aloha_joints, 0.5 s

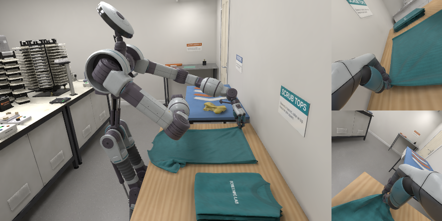R joints 59 9 -91 108 49 -56 2, 317 309 57, 0 2 -100, -10 99 2, 0, tips 21 42 152, 30 59 154, 5 55 152. L joints 72 39 -80 59 118 -45 -71, 815 227 45, 10 -10 -99, -37 92 -13, 0, tips 20 -50 154, 30 -63 155, 7 -61 154. Torso joints 558. Base. Camera 482 -1335 763, -13 93 -35, 99 12 -7
[1.252, 0.672, -1.404, 1.033, 2.061, -0.791, -1.245, 0.00, 0.020, -0.050, 0.154, 0.030, -0.063, 0.155, 0.007, -0.061, 0.154, 1.036, 0.158, -1.590, 1.877, 0.858, -0.983, 0.027, 0.00, 0.021, 0.042, 0.152, 0.030, 0.059, 0.154, 0.005, 0.055, 0.152, 0.558, 0.000, 0.000, 0.000]

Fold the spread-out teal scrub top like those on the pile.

[1.347, 0.674, -1.521, 1.122, 1.958, -0.749, -1.059, 0.00, 0.026, -0.088, 0.135, 0.028, -0.036, 0.142, 0.007, -0.050, 0.148, 1.043, 0.282, -1.535, 2.039, 0.864, -0.974, 0.060, 0.00, 0.026, 0.074, 0.139, 0.028, 0.037, 0.143, 0.007, 0.049, 0.148, 0.558, 0.000, 0.000, 0.000]
